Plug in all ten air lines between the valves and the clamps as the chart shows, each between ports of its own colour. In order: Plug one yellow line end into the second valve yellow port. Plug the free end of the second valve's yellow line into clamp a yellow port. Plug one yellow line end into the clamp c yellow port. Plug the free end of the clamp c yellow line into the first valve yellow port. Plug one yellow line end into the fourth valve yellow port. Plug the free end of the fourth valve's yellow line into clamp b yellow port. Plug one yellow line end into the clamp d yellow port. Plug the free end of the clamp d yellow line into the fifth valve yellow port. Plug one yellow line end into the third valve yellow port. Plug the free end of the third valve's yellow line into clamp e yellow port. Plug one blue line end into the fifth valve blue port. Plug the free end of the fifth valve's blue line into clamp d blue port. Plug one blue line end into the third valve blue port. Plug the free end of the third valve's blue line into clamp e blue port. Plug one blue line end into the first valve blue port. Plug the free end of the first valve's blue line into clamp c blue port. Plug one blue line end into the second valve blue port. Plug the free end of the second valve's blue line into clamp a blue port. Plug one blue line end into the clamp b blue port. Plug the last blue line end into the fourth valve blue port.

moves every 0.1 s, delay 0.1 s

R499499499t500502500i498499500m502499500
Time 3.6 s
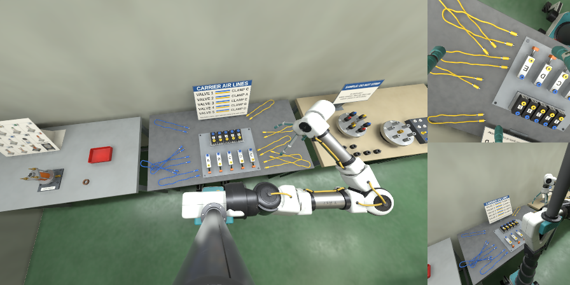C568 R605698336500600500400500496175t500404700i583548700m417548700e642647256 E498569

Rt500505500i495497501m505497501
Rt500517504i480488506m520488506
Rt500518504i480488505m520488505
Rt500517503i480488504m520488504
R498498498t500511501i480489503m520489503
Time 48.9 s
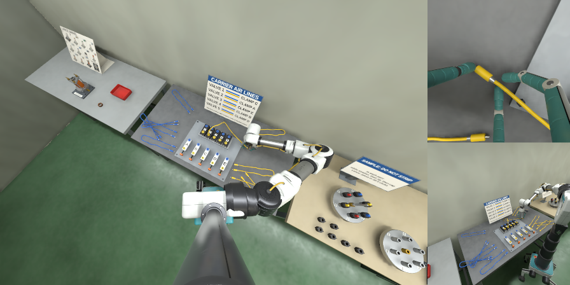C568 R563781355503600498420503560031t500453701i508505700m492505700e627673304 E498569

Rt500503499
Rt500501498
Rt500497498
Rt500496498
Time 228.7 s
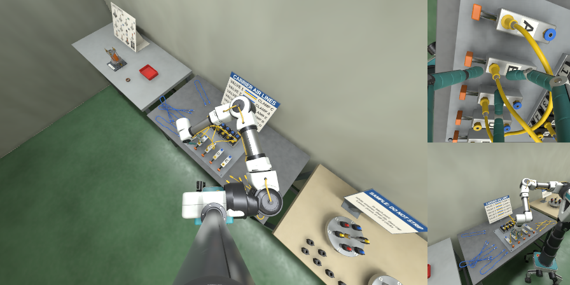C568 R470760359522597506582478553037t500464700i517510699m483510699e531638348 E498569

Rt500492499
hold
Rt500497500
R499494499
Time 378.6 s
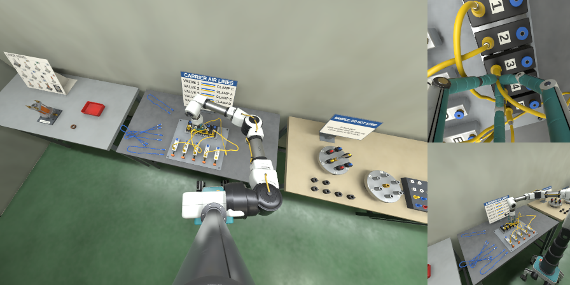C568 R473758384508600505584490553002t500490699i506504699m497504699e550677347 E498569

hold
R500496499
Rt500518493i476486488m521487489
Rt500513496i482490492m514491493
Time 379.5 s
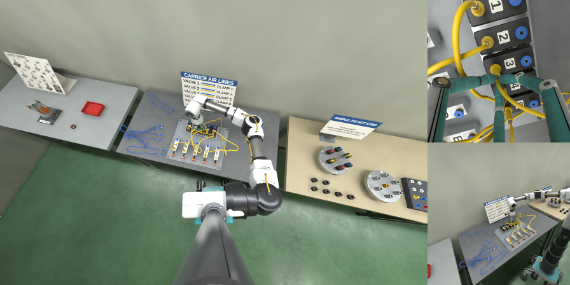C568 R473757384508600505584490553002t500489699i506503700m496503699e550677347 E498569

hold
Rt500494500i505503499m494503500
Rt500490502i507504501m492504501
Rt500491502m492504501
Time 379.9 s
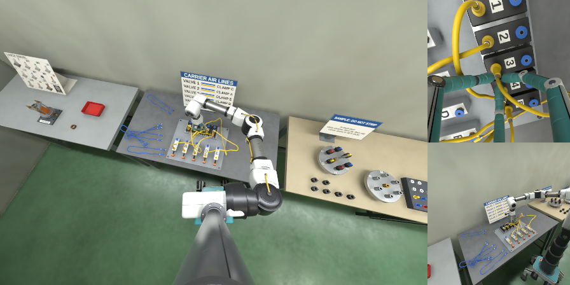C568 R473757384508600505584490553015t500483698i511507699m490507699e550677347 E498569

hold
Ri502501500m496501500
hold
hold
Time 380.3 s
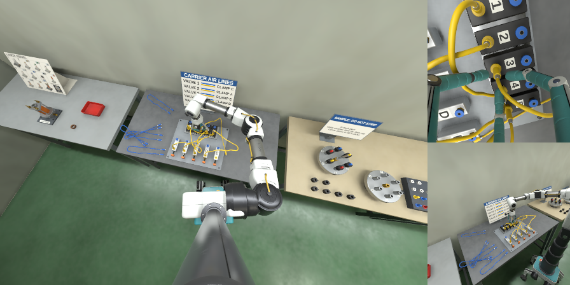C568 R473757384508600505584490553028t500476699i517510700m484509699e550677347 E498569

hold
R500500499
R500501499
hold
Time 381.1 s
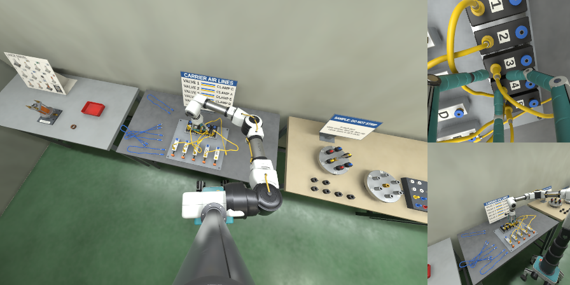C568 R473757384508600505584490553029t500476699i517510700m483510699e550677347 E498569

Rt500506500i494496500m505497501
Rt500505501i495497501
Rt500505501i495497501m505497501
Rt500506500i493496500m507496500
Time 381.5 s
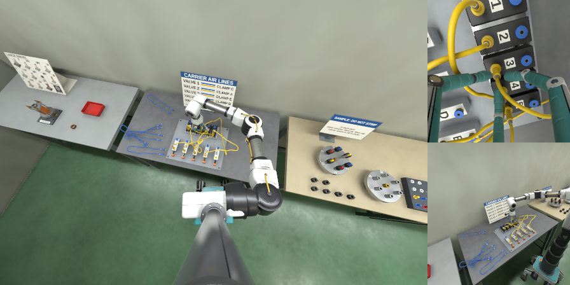C568 R473758384508600505584490553019t500481700i513507700m487507700e550677347 E498569

Rt500508499m506497499
hold
Ri498499499
Rt500502500i497498499
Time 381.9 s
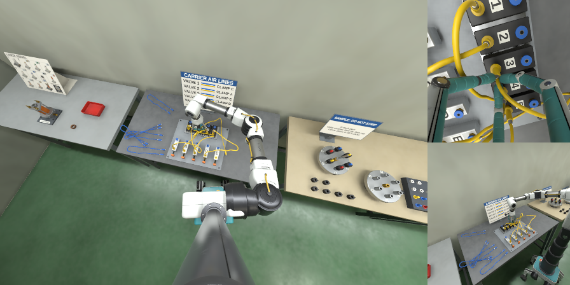C568 R473758384508600505584490553006t500488700i507504700m494504699e550677347 E498569

Rt500503500i496498498
Rt500504500i495497497
Rt500504499i494496497
Rt500504499i494495497
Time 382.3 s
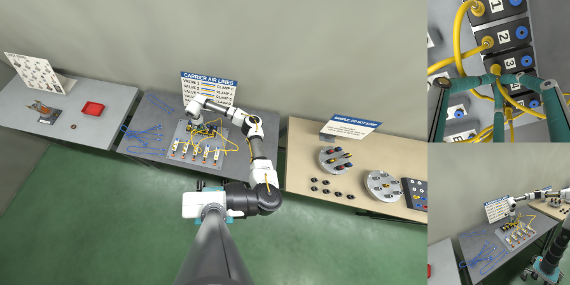C568 R473758384508600505584490553004t500489700i506504700m494504699e550677347 E498569

Ri493494497
Rt500504498i492493497
Rt500501499i500499500
Rt500501500m504498501
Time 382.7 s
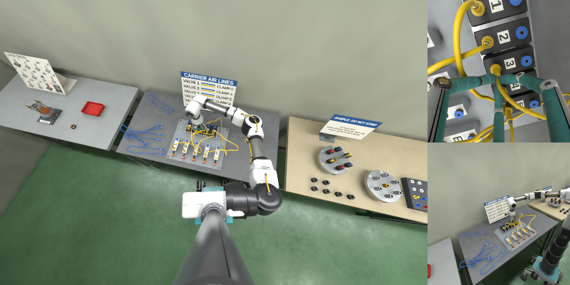C568 R473758384508600505584490553004t500489700i506504700m494504699e550677347 E498569

Rt500501500m504498500
Rt500501500m504497500
Rt500503499i497498499m504497499
Rt500511496i487493494m513492494
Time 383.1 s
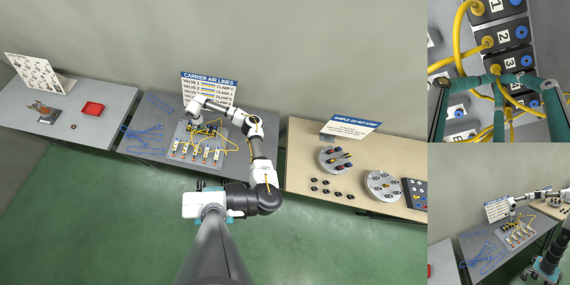C568 R473757384508600505584490553004t500488700i507504700m495503700e550677347 E498569

Rt500518493i479488490m521488489
Rt500521491i475486487m525485486
hold
Rt500520492
Ri475486488
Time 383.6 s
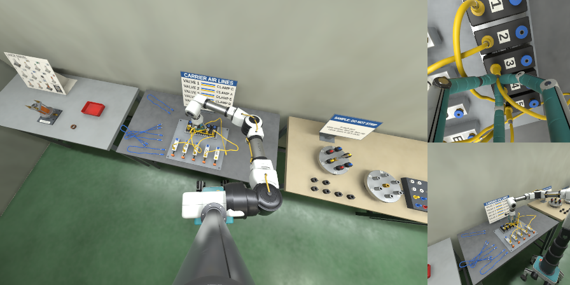C568 R473758384508600505584490553001t500490699i506504699m498503699e550677347 E498569

R499500499
R499502499t500518493i478487489m521487489
R499503499t500513496i484491493m515490493
R499504499t500514495i482490492m516489492
Rt500515495i481489492m518488491
Rt500516494i479488491m519487490
Rt500517494i478487490m520487490
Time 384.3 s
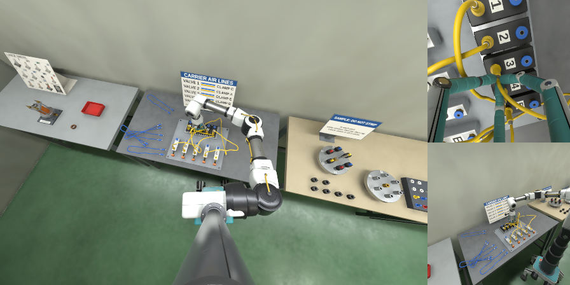C568 R473758384508600505584490553001t500490699i507504699m498503699e549677347 E498569

Rt500518493i477487489m522486488
Rt500519492i476486488m523485487
hold
R499505499
R498506499
R497507499
R496508499
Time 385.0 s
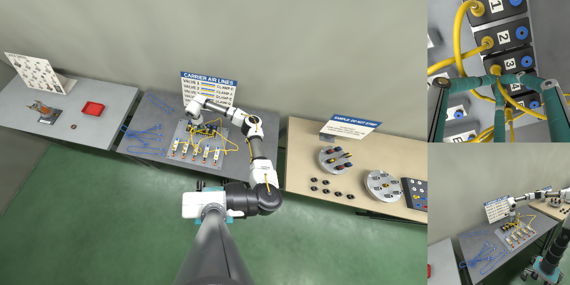C568 R473758385508600505584490553001t500490698i507504699m498503699e549677348 E498569

hold
hold
hold
hold
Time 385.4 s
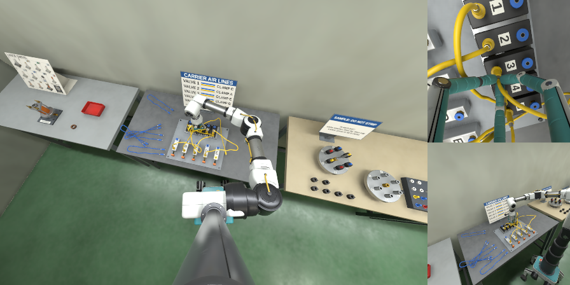C568 R472758385508600505584490553001t500491698i506504699m498503699e548677348 E498569

hold
R500509498
R500510498
R500511498
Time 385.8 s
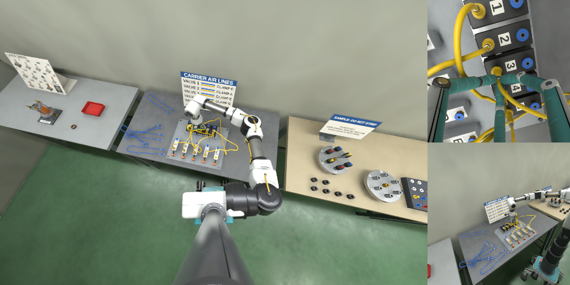C568 R472758385508600505584490553001t500491698i507504699m498504699e548677348 E498569

R500512498
hold
hold
hold
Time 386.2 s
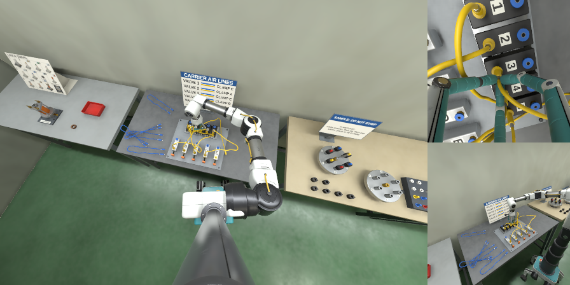C568 R472759385508600506584490553001t500491698i507505698m498504699e548678348 E498569

hold
R501513499
R502514499
R502516499
R502516499
R502516499
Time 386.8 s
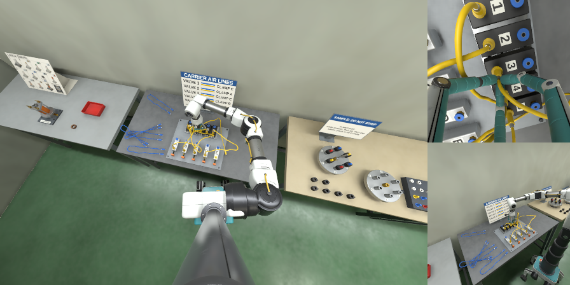C568 R472759385508600506584491553001t500491698i507505698m498504698e548678349 E498569

hold
R502516499
hold
hold
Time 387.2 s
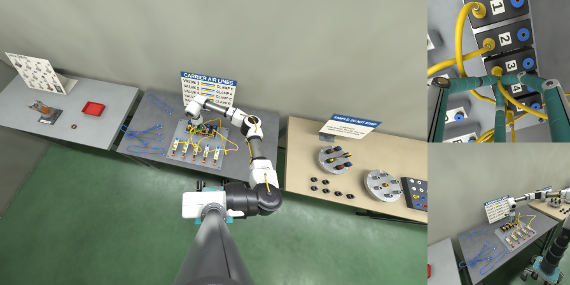C568 R472759386507600506584491554001t500491698i507505698m498504698e548678349 E498569

hold
R502511499
R502505499
R502501500e503504499
R502497500
hold
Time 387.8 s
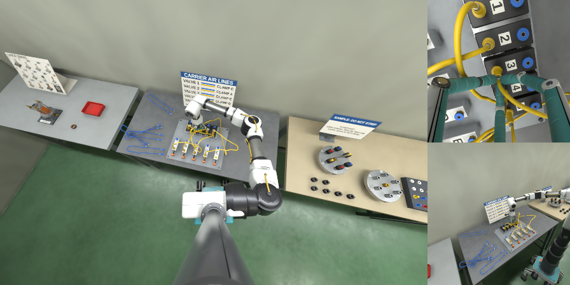C568 R472758385508600505584491554001t500491698i507504698m498503698e549678348 E498569

R501498499
hold
hold
Rt500516495i479487491m519487491
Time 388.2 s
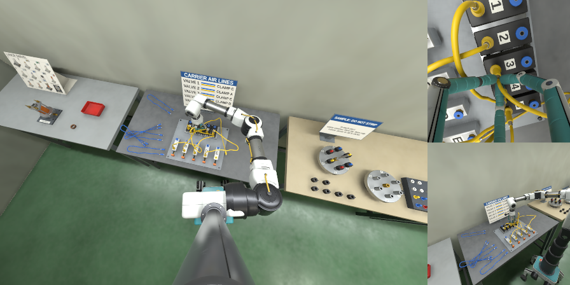C568 R473758384508600505584490554001t500490698i507504698m498503699e550678347 E498569

R499498499t500514496i482489493m515489493
hold
R499498499m516489492
hold
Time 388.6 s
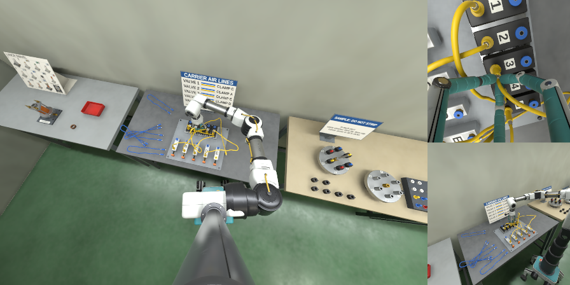C568 R473757384508600505584490553001t500490699i507504699m498503699e550678347 E498569

hold
hold
hold
R500497498
hold
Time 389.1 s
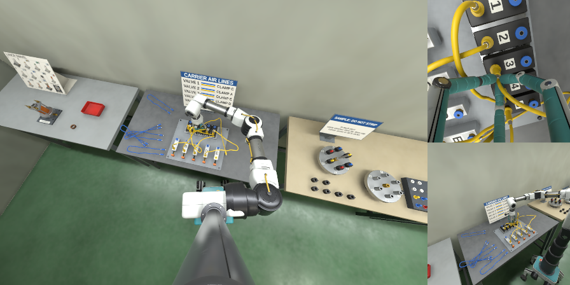C568 R473757384508600505584490553001t500490699i507504699m498503699e550678347 E498569

hold
R499498499t500516494i479488490m518488490
Rt500518493i477487489m520487488
Rt500516494i479488490m518488490
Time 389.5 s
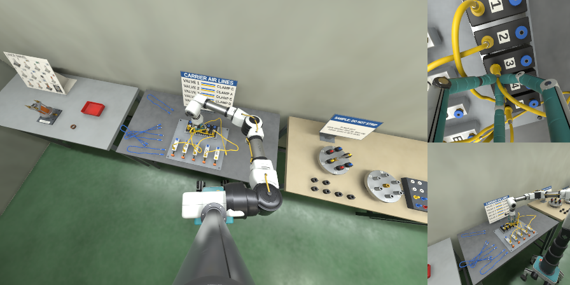C568 R473757384508600505584490553001t500490699i507504699m498503699e550678347 E498569

Rt500494499i505503499m495503499
Rt500494500
Rt500494500
Rt500491501i507504500m493503500
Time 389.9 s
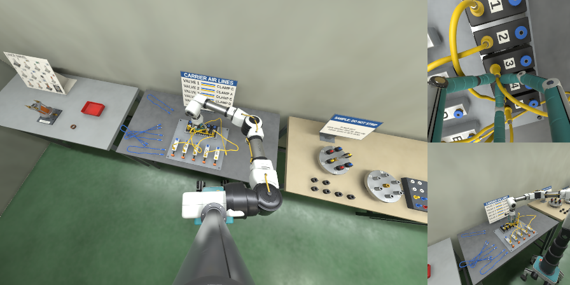C568 R473757384508600505584490553010t500485698i510506698m495505698e550677347 E498569

Rt500491501i507504501m492503501
Rt500490501i505503501m491504501
Rt500490501m493503501
Rt500490501
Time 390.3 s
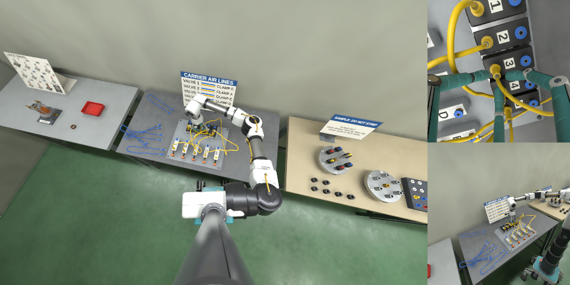C568 R473757384508600505584490553028t500474700i517510699m487508699e550677347 E498569

Rt500490500
Rt500491500
Rt500491500
Rt500491500
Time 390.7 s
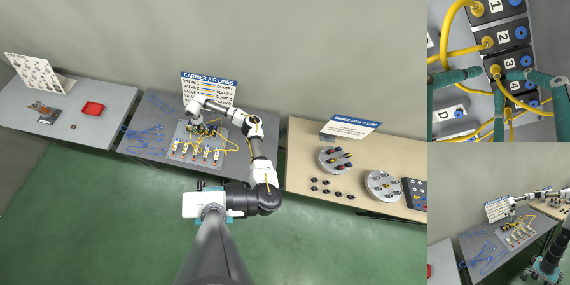C568 R473757384508600505584490554037t500463700i517510699m485509699e550677347 E498569

Rt500493499
hold
Rt500498500
R499494499
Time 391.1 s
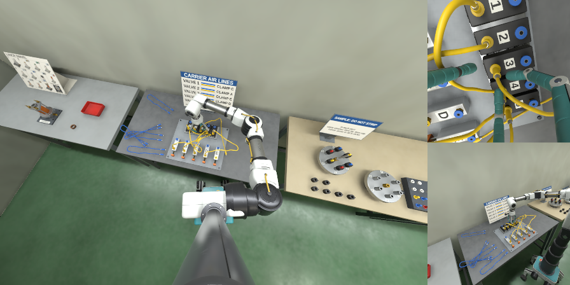C568 R473757384508600505584490554043t500454699i517510699m485509699e550677347 E498569

R499485499
R499474499
R499466498
R499460498
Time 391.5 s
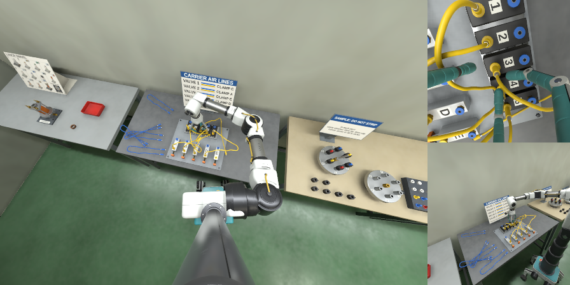C568 R473753384508600505584490553043t500453700i517510699m484509699e550676347 E498569

R499455498
R499450499
R498446498
R498444498
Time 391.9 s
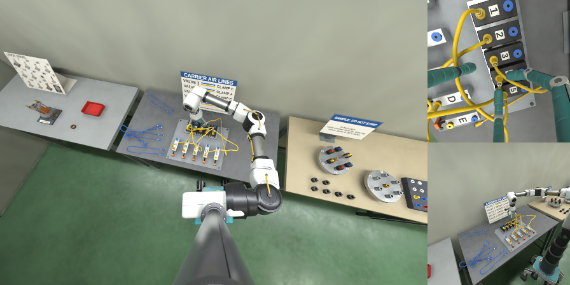C568 R473736384508600505584490553044t500453700i517510699m484510699e551666349 E498569

R498444498
R499449499e496467503
R499458499e497468502
R499470499
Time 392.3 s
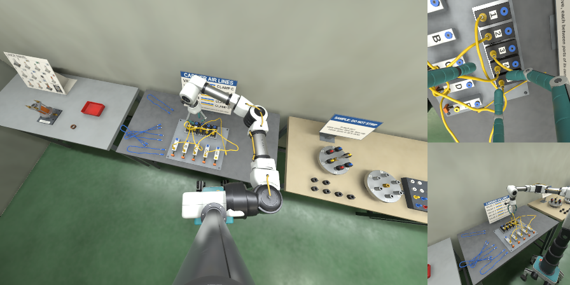C568 R473718384508600505584490553044t500453700i517510699m483510699e550655350 E498569

R499483498
hold
hold
hold
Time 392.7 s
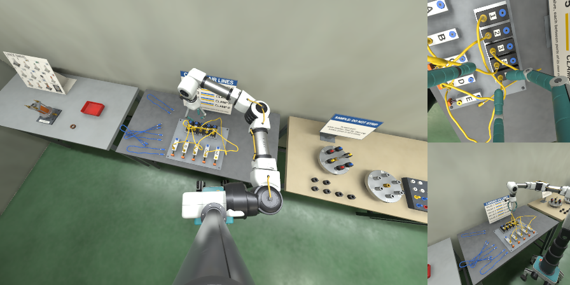C568 R473711384508600505584490553044t500453700i517510699m484510699e550651350 E498569

hold
hold
hold
R499500499
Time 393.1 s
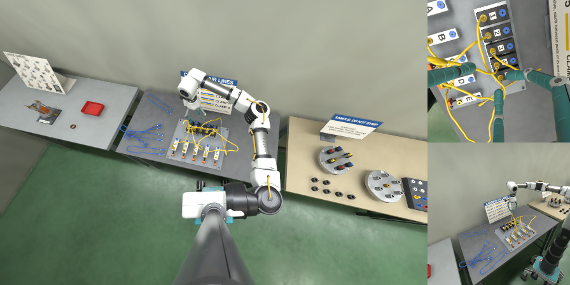C568 R473711384508600505584490553044t500453700i517510699m484510699e550651350 E498569

hold
hold
hold
B499499500
B493495500
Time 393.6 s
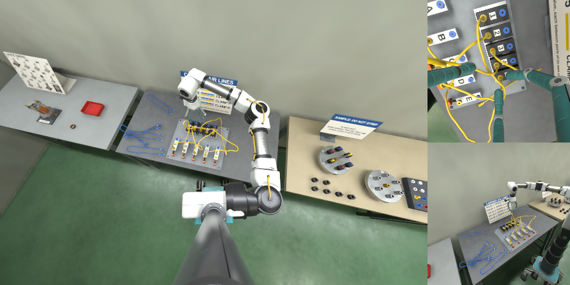C568 R473712384508600505584490553044t500453700i517510699m484510699e550651350 E498569

R499499498 B481487500
B469479501
R504497494501500500500 B461474501
B460473500
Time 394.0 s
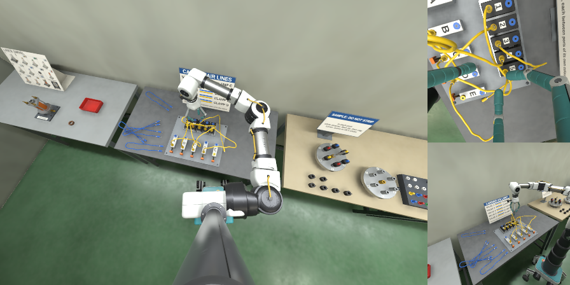C568 R475712383509599505584490553044t500453700i517510699m484510699e554651350 E498569

R504499500 B466477500
B478486500
hold
hold
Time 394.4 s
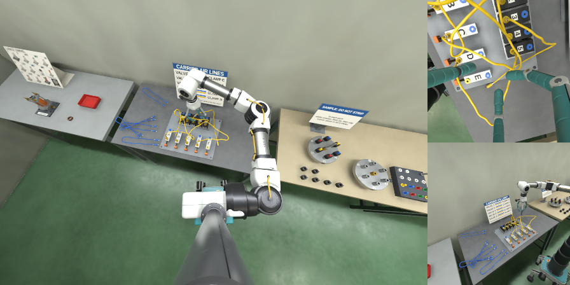C568 R471711385508600506584490553044t500453700i517510699m483510699e545651352 E498569

hold
hold
hold
hold
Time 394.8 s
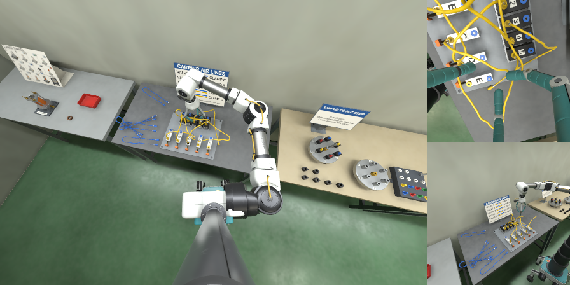C568 R473712384509599506584489553044t500453700i517510699m483510699e550651351 E498569

hold
hold
hold
hold
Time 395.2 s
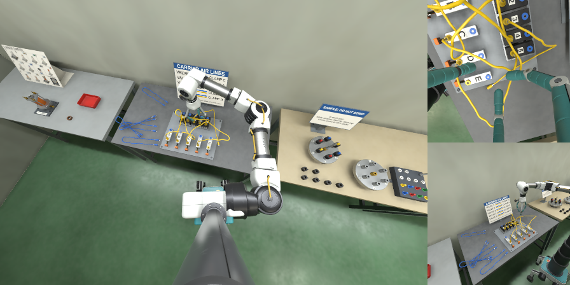C568 R473712384509599505584490553044t500453700i517510699m483510699e550651350 E498569

hold
hold
R503500495500497501500
R507501491500494501500
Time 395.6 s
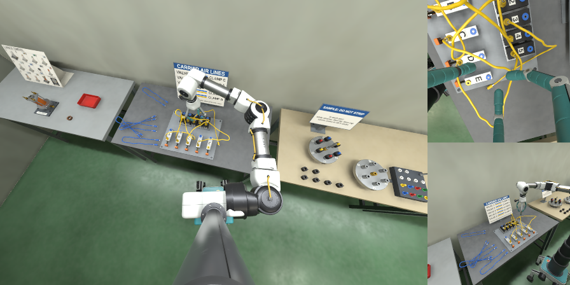C568 R473712384509599505584490553044t500453700i517510699m483510699e550651350 E498569

R514503486501490502500
R519504482501487503500
R525506477501483505500
R529507473500480505500
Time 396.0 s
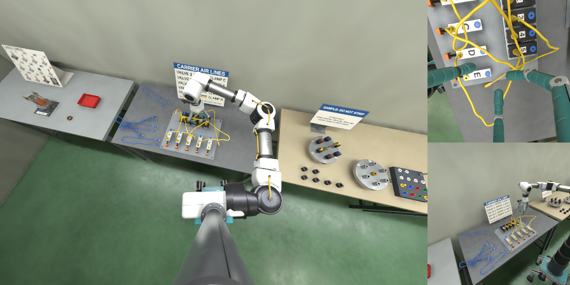C568 R478713379505600507577491563044t500453700i517510699m483510699e557652350 E498569

R532508471499479506500
R532508471499478505500
R532508471499478506500
R531508471498478505500
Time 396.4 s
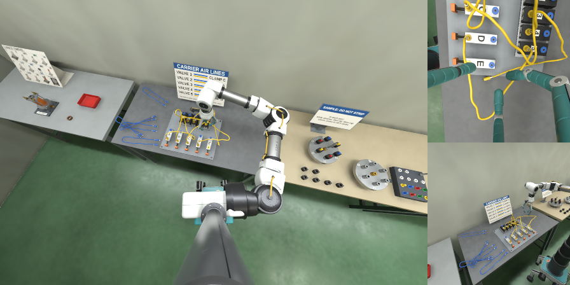C568 R490717369495600508556497583044t500453700i517510699m483510699e579658345 E498569

R531507471498478505500
R532508472497478505500
R532508472497478505500
R532509472497478505500
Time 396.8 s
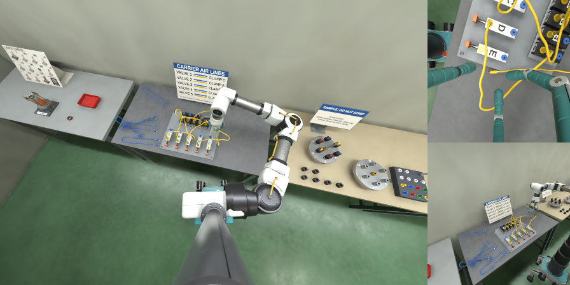C568 R500720359487599503532502595044t500453700i517510699m483510699e595662337 E498569

R531510472497477505500
R531514472496478505500
R529523473496479504500
R526531476496482504500
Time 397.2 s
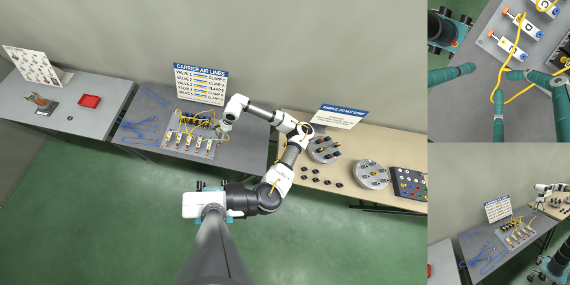C568 R509723351482598496509506599044t500453700i517510699m483510699e605665330 E498569

R519539482497486502500
R512543488498491501500
R505545494
R501544498
